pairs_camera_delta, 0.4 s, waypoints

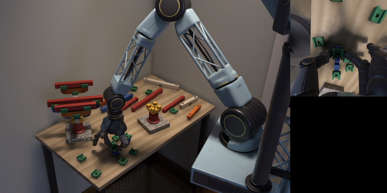R -143 234 1751, -4 82 57, -85 -34 42, 28, tips 0 -29 176, 30 94 177, 0 22 177, -30 94 176. Camera 1226, 1 -83 -56

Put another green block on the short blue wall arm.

grip=+4 thumb thumb_x=+0 thumb_y=-2 thumb_z=+0 index index_x=+0 index_y=-1 index_z=+0 middle middle_x=+0 middle_y=+2 middle_z=+1 ring ring_x=+0 ring_y=-1 ring_z=+0
